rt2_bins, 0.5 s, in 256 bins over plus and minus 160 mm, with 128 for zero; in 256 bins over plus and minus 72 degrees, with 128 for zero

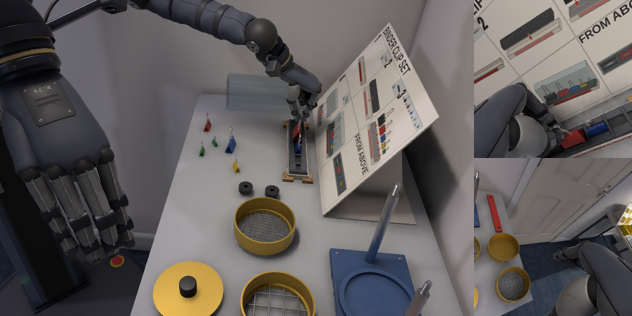R 507 42 1128, 0 0 -100, 100 0 0, 96, tips 15 -12 123, 21 106 124, 4 106 125, -13 107 122, -28 104 102. L 276 609 891, 2 2 -100, -59 -81 -3, 0, tips 15 -38 124, 17 -53 126, 6 -44 68, -10 -41 61, -22 -40 55. Base. Camera 824 -30 1436, -60 49 -64, 61 79 3

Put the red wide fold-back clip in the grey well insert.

0 128 128 128 128 128 128 0 128 128 128 128 128 128 128 128 128 128 128 128 128 128 128 128 128 125 130 126 128 255 128 128 128 128 128 128 128 128 128 128 128 128 128 128 128 128 128 128
